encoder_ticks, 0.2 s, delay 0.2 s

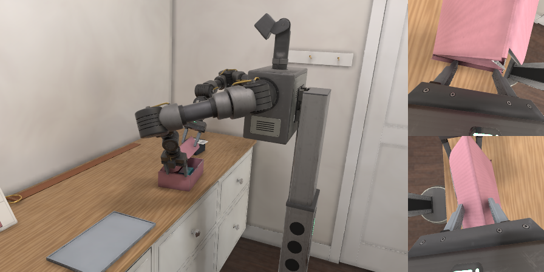R joints 87 27 -101 113 -50 -8 70, 474 -40 191, 8 49 -87, 98 14 17, 55. L joints 75 37 -103 111 -47 -14 74, 453 125 90, 7 -43 -90, -99 -16 0, 80. Torso joints 874. Base. Camera -240 1421 708, 38 -88 -28, -91 -41 4
3038,2358,897,3330,1485,1955,2848,55,2896,2468,877,3306,1512,1894,2890,80,874,0,0,2048

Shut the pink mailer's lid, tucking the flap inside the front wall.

2989,2382,880,3415,1533,1771,2793,52,2891,2462,873,3298,1514,1891,2885,80,873,0,0,2048
